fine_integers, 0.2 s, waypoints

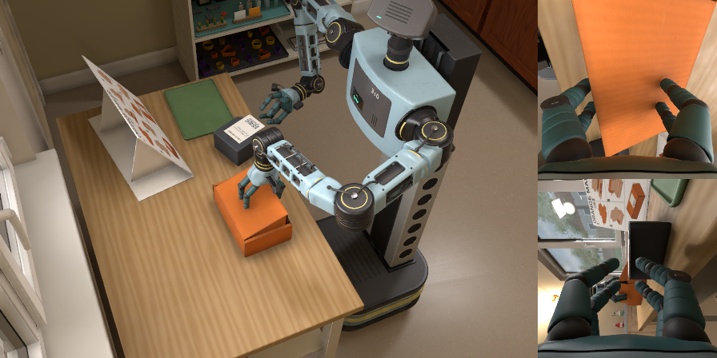R 297 -296 78, 93 36 0, 0 0 -100, 20, tips 19 -18 131, 19 18 131, -19 18 131, -19 -18 131. L 455 27 100, 10 0 -99, 99 4 10, 86, tips 19 51 132, 19 -51 131, -19 -51 131, -19 50 131. Base. Camera 868 1011 1477, -26 -58 -77, -92 39 1
29712,-29592,7784,-13633,9369,-9379,1987,1852,-1768,13063,1857,1838,13129,-1857,1805,13100,-1857,-1762,13107,45527,2682,9986,21229,22128,1099,8561,1860,5086,13172,1857,-5095,13095,-1857,-5115,13117,-1857,5007,13132,0,0,0

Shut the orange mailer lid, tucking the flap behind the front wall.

31025,-29104,7708,-13549,9460,-9329,2077,1852,-1774,13060,1857,1839,13124,-1857,1795,13105,-1857,-1748,13038,45226,2920,9821,21433,22338,732,10351,1860,6086,13172,1857,-5947,13144,-1857,-5915,13117,-1857,6007,13232,-8,6,1
